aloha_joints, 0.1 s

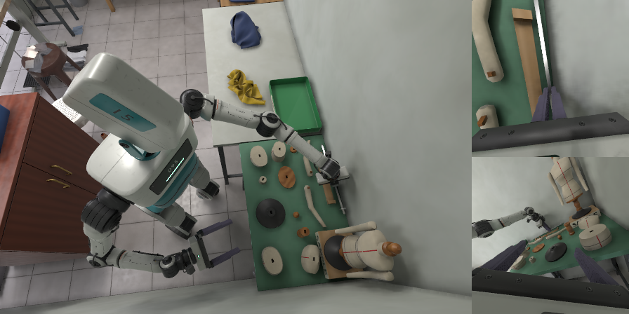R joints -14 31 -8 127 -98 40 -11, 415 -72 949, 54 82 -18, 56 -51 -65, 128. L joints 72 26 -77 34 -121 63 143, 702 402 823, 33 23 -91, 70 58 40, 8. Torso joints 380. Base. Camera 487 -127 1950, -22 33 -92, 85 52 -2
[1.252, 0.458, -1.336, 0.598, -2.118, 1.092, 2.487, 0.06, -0.248, 0.537, -0.141, 2.211, -1.718, 0.703, -0.187, 1.00, 0.380, 0.000, 0.000, 0.000]

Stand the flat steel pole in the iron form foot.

[1.250, 0.436, -1.334, 0.553, -2.113, 1.076, 2.467, 0.18, -0.243, 0.536, -0.143, 2.210, -1.723, 0.704, -0.181, 1.00, 0.379, 0.000, 0.000, 0.000]
